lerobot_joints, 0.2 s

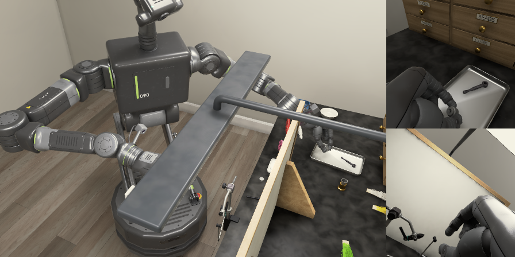R joints 96 49 -86 109 -135 21 -133, 593 -49 955, 43 48 -77, 57 52 64, 5, tips 15 32 125, 16 61 126, 7 44 75, -10 40 66, -22 39 59. L joints 0 58 16 115 15 -86 118, 456 568 793, 59 6 -80, 11 -99 0, 3, tips 16 -34 124, 16 -59 126, 7 -45 62, -10 -43 56, -22 -42 51. Torso joints 172. Camera 1148 -219 1597, -74 27 -61, 34 94 0
{"right_j1.pos": 96.4, "right_j2.pos": 49.3, "right_j3.pos": -85.8, "right_j4.pos": 109.2, "right_j5.pos": -135.4, "right_j6.pos": 20.8, "right_j7.pos": -132.6, "right_grip.pos": 5, "right_thumb_x.pos": 15.1, "right_thumb_y.pos": 32.4, "right_thumb_z.pos": 124.5, "right_index_x.pos": 15.8, "right_index_y.pos": 61.2, "right_index_z.pos": 125.8, "right_middle_x.pos": 6.7, "right_middle_y.pos": 43.7, "right_middle_z.pos": 74.6, "right_ring_x.pos": -10.1, "right_ring_y.pos": 40.0, "right_ring_z.pos": 66.0, "right_little_x.pos": -21.7, "right_little_y.pos": 38.8, "right_little_z.pos": 59.4, "left_j1.pos": -0.5, "left_j2.pos": 57.9, "left_j3.pos": 15.5, "left_j4.pos": 115.2, "left_j5.pos": 15.0, "left_j6.pos": -86.2, "left_j7.pos": 117.9, "left_grip.pos": 3, "left_thumb_x.pos": 15.7, "left_thumb_y.pos": -34.2, "left_thumb_z.pos": 124.1, "left_index_x.pos": 15.7, "left_index_y.pos": -58.5, "left_index_z.pos": 125.5, "left_middle_x.pos": 6.7, "left_middle_y.pos": -45.3, "left_middle_z.pos": 62.4, "left_ring_x.pos": -10.4, "left_ring_y.pos": -43.1, "left_ring_z.pos": 55.5, "left_little_x.pos": -22.0, "left_little_y.pos": -41.7, "left_little_z.pos": 51.0, "t1.pos": 172.0}

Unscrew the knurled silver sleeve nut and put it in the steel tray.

{"right_j1.pos": 96.0, "right_j2.pos": 49.2, "right_j3.pos": -85.7, "right_j4.pos": 109.0, "right_j5.pos": -135.6, "right_j6.pos": 20.6, "right_j7.pos": -132.6, "right_grip.pos": 5, "right_thumb_x.pos": 15.7, "right_thumb_y.pos": 32.2, "right_thumb_z.pos": 124.6, "right_index_x.pos": 16.6, "right_index_y.pos": 61.3, "right_index_z.pos": 125.8, "right_middle_x.pos": 6.6, "right_middle_y.pos": 43.7, "right_middle_z.pos": 74.7, "right_ring_x.pos": -10.2, "right_ring_y.pos": 40.2, "right_ring_z.pos": 65.7, "right_little_x.pos": -21.5, "right_little_y.pos": 38.7, "right_little_z.pos": 59.3, "left_j1.pos": -0.3, "left_j2.pos": 57.9, "left_j3.pos": 15.4, "left_j4.pos": 114.9, "left_j5.pos": 15.0, "left_j6.pos": -86.0, "left_j7.pos": 117.9, "left_grip.pos": 0, "left_thumb_x.pos": 17.1, "left_thumb_y.pos": -47.3, "left_thumb_z.pos": 120.1, "left_index_x.pos": 17.7, "left_index_y.pos": -44.9, "left_index_z.pos": 120.3, "left_middle_x.pos": 6.6, "left_middle_y.pos": -45.4, "left_middle_z.pos": 62.4, "left_ring_x.pos": -10.2, "left_ring_y.pos": -42.6, "left_ring_z.pos": 55.6, "left_little_x.pos": -21.6, "left_little_y.pos": -41.7, "left_little_z.pos": 50.9, "t1.pos": 172.0}
